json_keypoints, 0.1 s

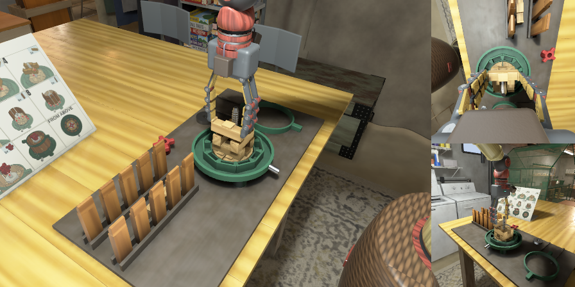R 536 84 162, 0 0 -100, 99 14 0, 80. Camera 196 548 558, 49 -60 -63, -76 -64 2
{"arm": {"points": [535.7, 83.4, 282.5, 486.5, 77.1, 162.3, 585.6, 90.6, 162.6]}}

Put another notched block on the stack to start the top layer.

{"arm": {"points": [535.8, 80.6, 281.0, 491.3, 74.9, 160.8, 581.0, 87.1, 161.1]}}
